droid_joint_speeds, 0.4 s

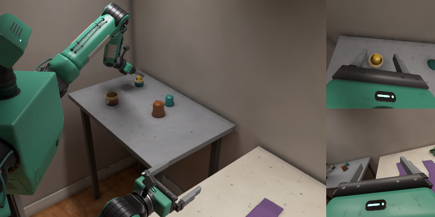R joints 23 34 -11 129 -116 49 0, 570 -146 1082, 66 75 -7, 74 -66 -11, 110. L joints 131 46 114 95 123 56 -132, 327 877 910, 66 47 -59, 58 -81 0, 75. Torso joints 586. Base. Camera 558 -804 1709, -5 85 -52, 100 6 1

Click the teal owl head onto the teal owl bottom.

[0.01, 0.00, 0.00, 0.00, -0.01, 0.01, 0.01, 0.00, 0.05, -0.16, 0.06, 0.13, -0.31, 0.22, -0.17, 0.32, -0.003, 0.000, 0.000, 0.000]
